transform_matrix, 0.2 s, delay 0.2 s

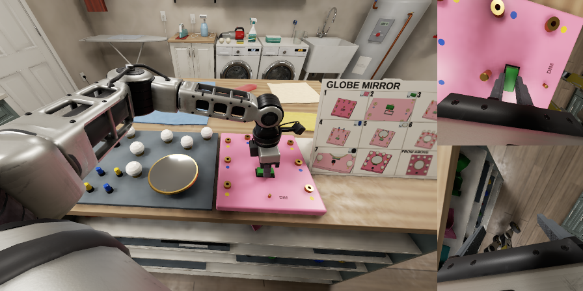R 272 -402 1016, 15 -8 -98, -50 -87 0, 110. L 465 61 952, 8 -16 -98, -91 -42 0, 23. Base. Head 28 43. Camera 112 39 1350, 65 34 -68, 47 -88 0
right matrix: 0.855 -0.496 0.153 0.272 -0.488 -0.869 -0.085 -0.402 0.175 -0.002 -0.985 1.016; gripper: 0.110
left matrix: 0.418 -0.905 0.076 0.465 -0.891 -0.425 -0.159 0.061 0.176 -0.002 -0.984 0.952; gripper: 0.023
base: 0.000 0.000 0.000
head: 0.489 0.749

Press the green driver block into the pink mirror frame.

right matrix: 0.855 -0.496 0.152 0.273 -0.488 -0.869 -0.085 -0.402 0.174 -0.002 -0.985 1.016
left matrix: 0.419 -0.905 0.072 0.465 -0.893 -0.425 -0.152 0.061 0.168 -0.001 -0.986 0.952; gripper: 0.034
